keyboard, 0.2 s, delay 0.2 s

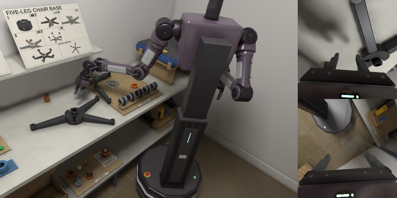R 600 853 1347, 0 100 0, -28 0 96, 110. L -362 882 1194, -33 90 -30, 53 -9 -84, 54. Base. Camera 961, 8 58 81, 99 -13 0

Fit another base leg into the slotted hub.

L> d20 w56 k1 q2
